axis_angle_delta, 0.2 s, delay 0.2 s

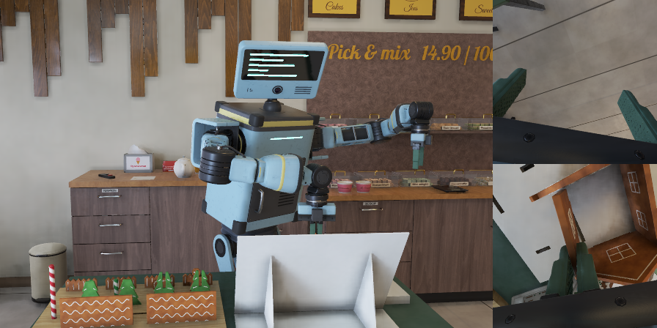R 424 -178 957, 0 0 -100, 72 69 0, 7. L 415 431 1151, 0 -1 -100, -35 94 0, 110. Base. Camera 1323 -1241 1367, -75 65 -12, 66 76 0

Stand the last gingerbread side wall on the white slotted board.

right position: 0.0 0.1 -3.2; rotation: 0.00 0.00 1.00 9.9; gripper: 0.7
left position: 0.0 0.0 0.0
base: 0.0 0.0 0.0
